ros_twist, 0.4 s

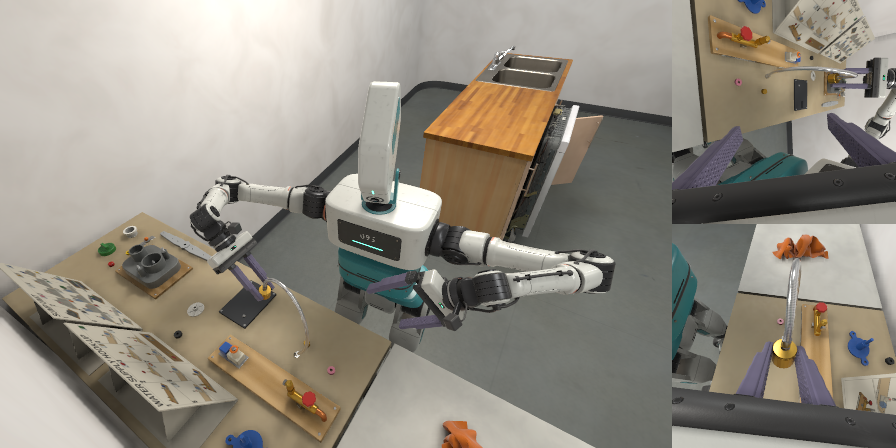R 406 -202 264, 7 64 -76, 99 -11 0, 34. L 332 143 315, 8 -78 -63, 8 -62 78, 128. Base. Camera 825 302 1033, -65 -39 -65, -48 88 -5

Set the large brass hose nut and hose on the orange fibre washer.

right_twist: {linear: {x: 0.053, y: 0.022, z: -0.112}, angular: {x: 0.12, y: -0.02, z: 0.15}}
right_gripper: {position: 0.024}
left_twist: {linear: {x: 0.000, y: 0.000, z: 0.000}, angular: {x: 0.00, y: 0.00, z: 0.00}}
left_gripper: {position: 0.128}
cmd_vel: {linear: {x: 0.000, y: 0.000}, angular: {z: 0.000}}
